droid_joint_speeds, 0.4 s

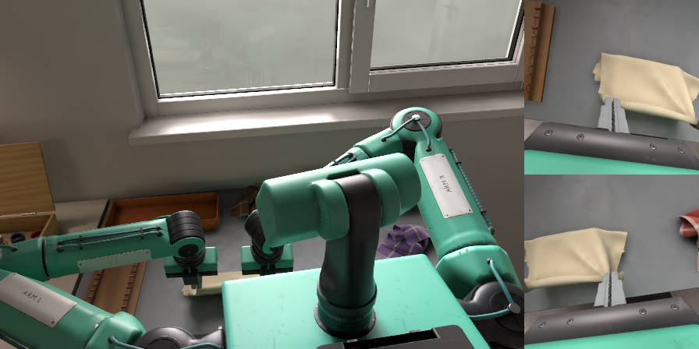R joints 111 6 -103 121 87 -77 119, 408 64 82, 29 0 -96, -7 -100 -2, 2. L joints 103 60 -99 141 78 -84 77, 429 228 83, 30 1 -95, -8 -100 -3, 2. Torso joints 480. Base. Camera -327 146 829, 85 -10 -52, -14 -99 -4

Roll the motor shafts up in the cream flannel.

[-0.01, -0.10, -0.12, 0.08, -0.21, 0.04, 0.22, 0.98, -0.05, 0.03, -0.11, 0.10, -0.25, 0.07, 0.10, 1.00, 0.001, 0.000, 0.000, 0.000]
